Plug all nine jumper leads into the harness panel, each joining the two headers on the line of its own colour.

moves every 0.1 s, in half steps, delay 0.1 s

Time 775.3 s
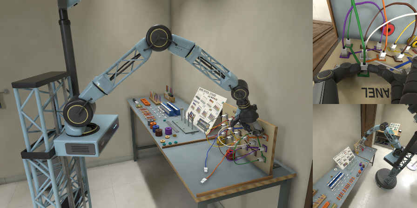C517 R628630535537591517463497593015t500478657i530626656m500516660r470626656e506502523

R475506495t500496500m500503500
R484504497500502500500m500503500
Rt500499500i500499501m500504500
Rt500501501r500499501
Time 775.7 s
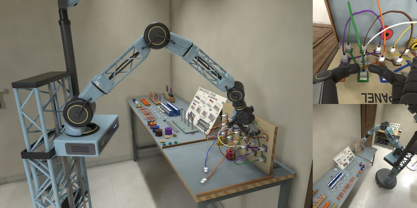C517 R624631534537591517466497594021t500474657i530626656m500519660r470626656e505500523

Rt500502501
hold
hold
R498500501t500504500m500497500
Rt500505500m500495500
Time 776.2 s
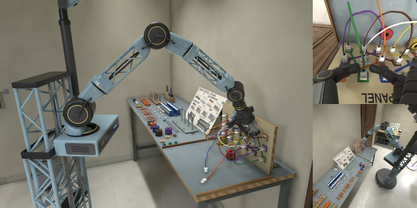C517 R624631534537591517466496594022t500476657i530625656m500521660r470625656e505500523

hold
Rt500504500m500495500
Rm500495500
R502498499t500503500m500495500
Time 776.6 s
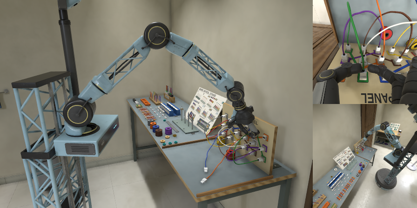C517 R624631534537591517466496594013t500481658i530625656m500516660r470625656e505500523

R504498500t500503500m500495500
R507500502t500504500m500495500
R510500505t500504500m500495500
R513500506t500504500m500498500
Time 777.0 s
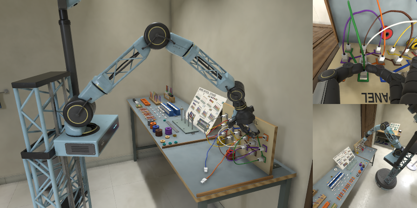C517 R625631534537591517466496594003t500484658i530625656m500510660r470625656e505501523

R518498508t500505500m500500499
R522498509e508512516
R523498511t500505500m500499500e508514516
R521498511t500501500m500499500
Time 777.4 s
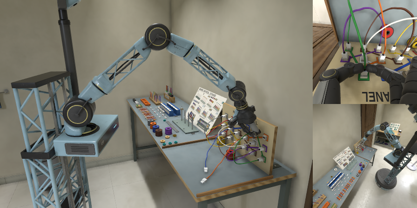C517 R626631534537592517466496594003t500487658i530625656m500513660r470625656e506502525

R524498512t500508495i500497502m500484491r500497502
R526498514t500517488i500494505m500471479r500494505
R525496516t500524482i500493506m500462468r500493506
Ri500492506m500463470r500492506
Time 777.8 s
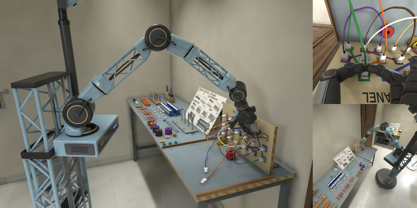C517 R626631534537591517466496594000t500488656i530621660m500512659r470621660e506503525

R526492514t500522484i500492506m500464471r500492506
Rt500521485i500492506m500465472r500492506
Ri500492505
R528492513i500492505r500492506
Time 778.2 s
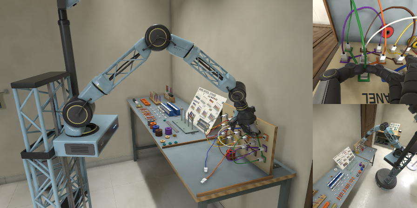C517 R626631534537591517467496594000t500489655i530612667m500509658r470618663e506503524

Ri500493504r500495504
R518496508t500516490i500500501m500472480r500496503
R508498504t500502498i500511493m500491494r500501499
R502498499t500489502i500515489m500509501r500506494
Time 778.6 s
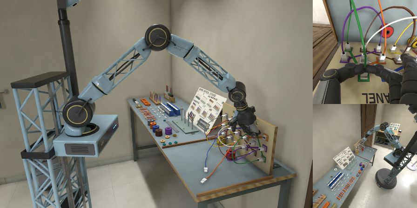C517 R626631534538591518467495594000t500489655i530607670m500509658r470617663e506502524

R497496499t500486503i500511492m500514502r500508493
R492482496t500486503i500510491m500515502
R485468495498500501500m500509502r500503498
R470452483500518500500t500497501m500502501
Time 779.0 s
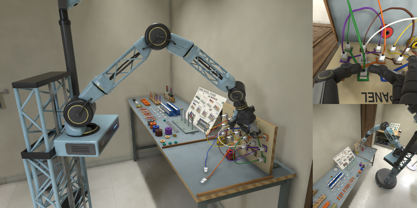C517 R625630534537591517466496594020t500477657i530620661m500521659r470624657e505501524

R453448477500538500500t500501500
R447460477500550500500
R447484477500554500500
R452502473498556501500e462488589
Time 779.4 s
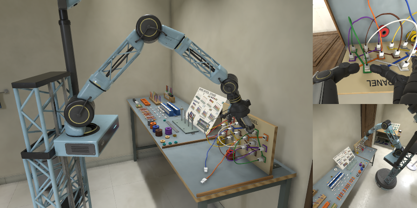C517 R617620530541591509488496599025t500475658i530624657m500523660r470625657e495491530

R451504471498558501500e465496590
R448500475498558501500e466498576
R449502472500558500500e469500567
R448502470500558500500e473510576
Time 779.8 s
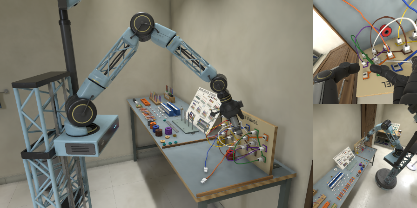C517 R605621523540591490534495594024t500475658i530624657m500523660r470625657e486489549

R447504471498560501500e474522591
R445502471498562501500
R441504468498568501500
R432504461498578501500
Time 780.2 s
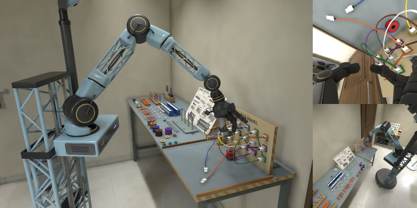C517 R594621517533591475571494571024t500475658i530624657m500523660r470625657e480493566

R422506456496588501500
R418504456496592501500e498574597
R417504454498594501500e508576578
R419508453498594501500
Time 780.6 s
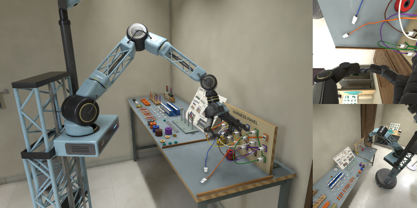C517 R577622508511591460599494515024t500475658i530624657m500523660r470625657e479506584

R426530457498584501500
R448574470496558501500
R470614481499534503500e553582517
R484632491499518503500e554584512
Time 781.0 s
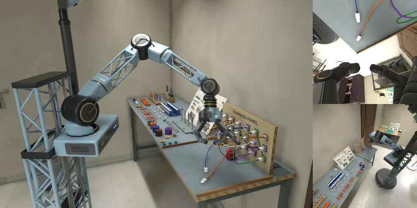C517 R563632500491591459593494464024t500475658i530624657m500523660r470625657e487521590

R489628493500510500500e549576505
R490618497500508500500e541568502
R492598496500506500500e533556498
R497570497502504499500e524540495
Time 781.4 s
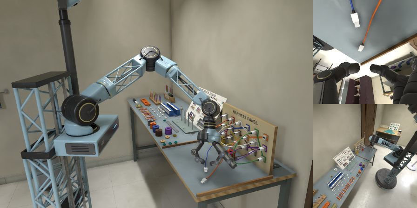C517 R561658499486590459590495456024t500475658i530624657m500523660r470625657e497537590

R497540499
R497518499
R500504500
hold
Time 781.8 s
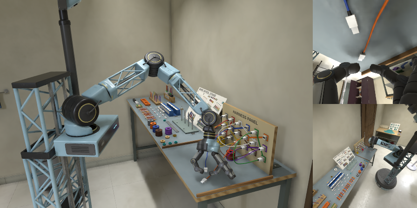C517 R561666499486590460589494455024t500475658i530624657m500523660r470625657e498540590

hold
hold
R496514501500502500500
R492530503500504500500
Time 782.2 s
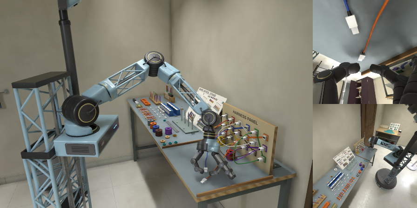C517 R561666499486591460589494455024t500475658i530624657m500523660r470625657e499540590

R492542501500504500500
R493544498
R495536498
R497526497
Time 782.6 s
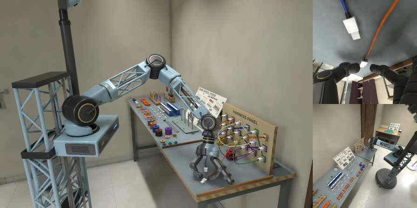C517 R559675499485590460588494453024t500475658i530624657m500523660r470625657e501545589

R499512498
Ri500498502
Rt500499502i500498502
hold
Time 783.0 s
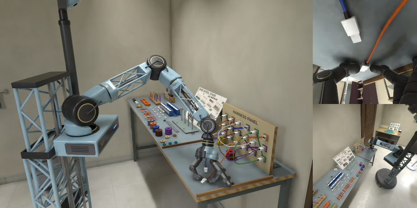C517 R559676499485591461588495453023t500476656i530625656m500523660r470625657e501545589

Ri500500501m500498500
R501510497t500503502m500495500
R501512497m500495500
Rm500495500
Rm500495500
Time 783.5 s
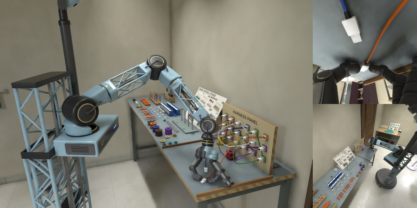C517 R559676499485591461588495453019t500477656i530626656m500519660r470625657e502545589

Rt500499502m500498500
Rt500507497i500496503m500486492r500498502
Rt500516492i500493506m500472481r500495505
Rt500524486m500464471r500491507
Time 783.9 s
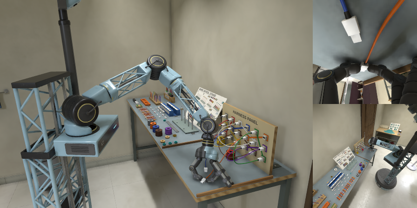C517 R559676499485591461588495453013t500478656i530626656m500514658r470624658e502545589

R503508497t500523487i500493506m500466473r500491507
R501502497t500525486i500493506m500465473r500492506
R501492497i500493506r500492505e496506508
R499478498i500493506m500464472r500492505
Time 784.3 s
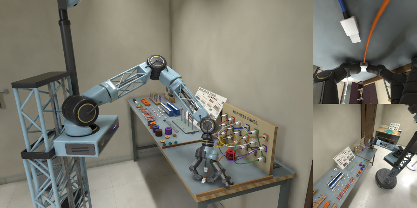C517 R559676499486591461588494454011t500479656i530623658m500514659r470613666e501545589

R500462500i500492506m500463470r500492505
R500454500t500521487i500492506m500466474r500492505
R499460498t500518490i500492506m500470479r500492505
R500470500t500515492i500492505m500474483r500491504
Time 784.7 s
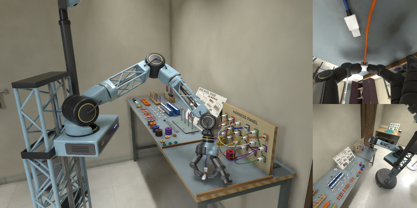C517 R559670499485591461588494453011t500480656i530615665m500514659r470604672e499541590

R500484500t500511494i500492505m500479487r500491504
Rt500510495i500492505m500481489
Ri500492505r500495502
Ri500492504r500498501
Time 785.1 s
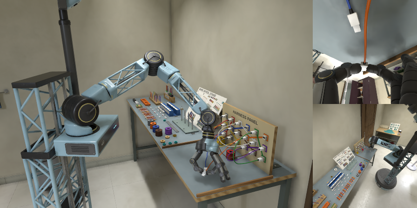C517 R559666499485591460588494453011t500479657i530604672m500514659r470594677e498538590

Ri500509494r500509496
Ri500523484r500523487
Ri500523484r500524485
Ri500516487r500523484
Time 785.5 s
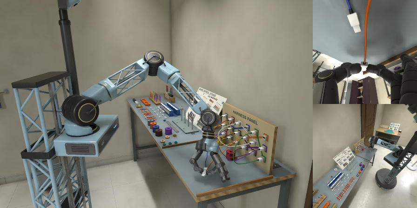C517 R559666499485591460588494453011t500479657i530610668m500514659r470602673e498538590

Rr500515488
hold
hold
hold
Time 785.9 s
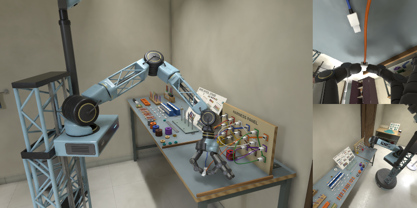C517 R559666499485591460588494453011t500479657i530626656m500514659r470623659e498538590

hold
hold
R503482501
R506460504500496500500
R510430509500492500500e473462508
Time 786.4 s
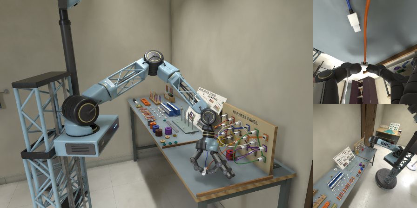C517 R560662499485591460589494454011t500479657i530626655m500514659r470622660e497536590

R512408510500490500500e463450509
R516392513500488500500e459440505
R518384513499486503500e457436499
R525384516499476503500e454434496
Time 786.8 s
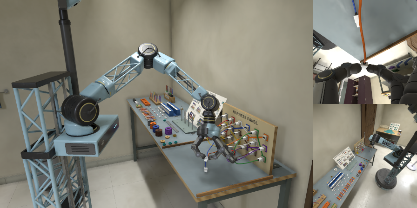C517 R563640502489591459593494463011t500479657i530626655m500514659r470622660e488524591

R536394521500464500500e452434492
R548420527500446500500
R560448529498430501500
R567472526498422501500
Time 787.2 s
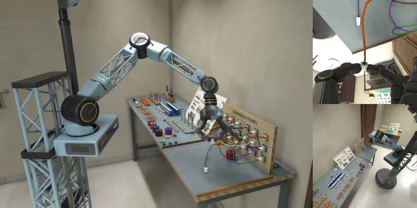C517 R573623507504591458600495499011t500479657i530626655m500514659r470622660e479509587

R570484523500418500500
R572492516500420500500e503436422
R572494510502422499500e513442410
R566498505502430499500e519448401
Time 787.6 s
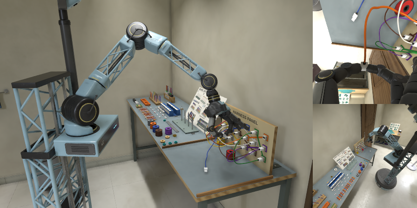C517 R586620511524591465587496548011t500479657i530626655m500514659r470622660e479499576

R558498500501440497500
R552498498501446497500e523466406
R548498497501450497500e523478419
R544500497502452499500e523488430
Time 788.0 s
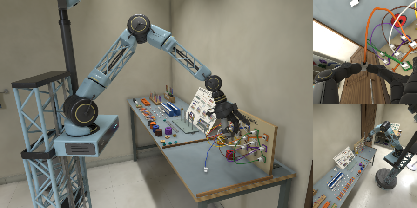C517 R599620511537590478558496581011t500479657i530626655m500514659r470622660e483491557

R542500497502454499500e524492432
R540502498502454499500e525490423
R536502499502454499500e522490411
R532502501501454497500e520492405
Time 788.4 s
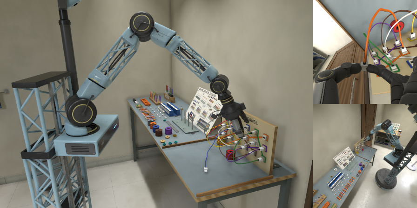C517 R608620512542591493524496597012t500479657i530626655m500514659r470622660e489488539

R532502501501454497500e521496407
R531504503501452497500e524504408
R532510505502452499500
R533512507501450497500
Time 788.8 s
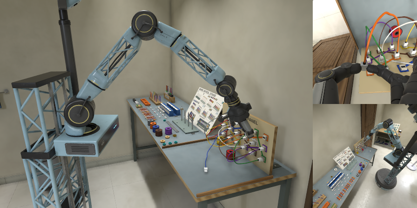C517 R614620513543590506493497600012t500479657i530626655m500514659r470622660e493488526

R543518512501456497500
R557530515501466497500
R558538519502478499500
R546532515502490499500
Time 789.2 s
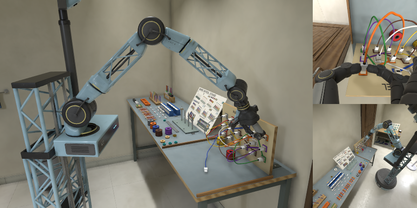C517 R626626516540590518464497593012t500479657i530626655m500514659r470622660e503498511

R524518508
R510508503
hold
R502500499
